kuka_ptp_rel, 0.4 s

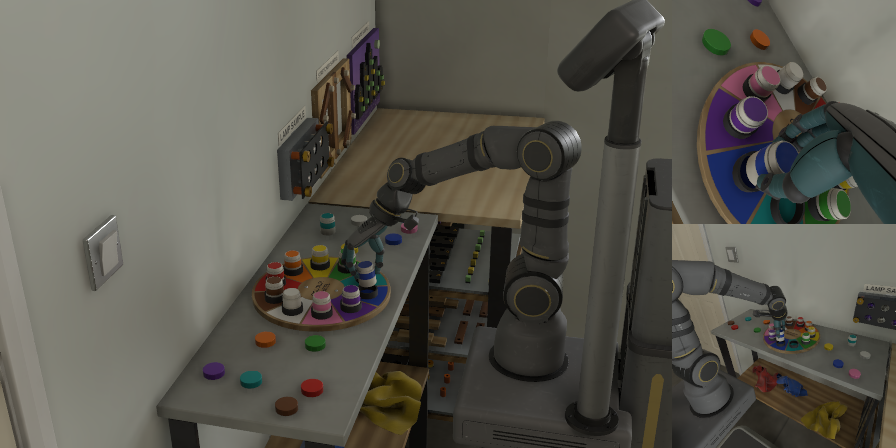R joints -2 -9 -26 126 27 42 -61, 397 -81 69, -10 -3 -100, 94 34 -10, 28, tips 13 19 105, 19 60 106, 3 59 105. Torso joints 447. Base. Camera -4 1459 952, 26 -86 -44, -96 -27 -4

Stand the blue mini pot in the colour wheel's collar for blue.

PTP_REL {A1 0.03, A2 0.19, A3 0.20, A4 0.09, A5 -0.38, A6 -0.36, A7 0.43}
GRIP(13.4)
SET_thumb({thumb_x -1.0, thumb_y -4.5, thumb_z 1.9})
SET_index({index_x -0.3, index_y 1.7, index_z 1.0})
SET_middle({middle_x 0.1, middle_y 1.3, middle_z -0.5})
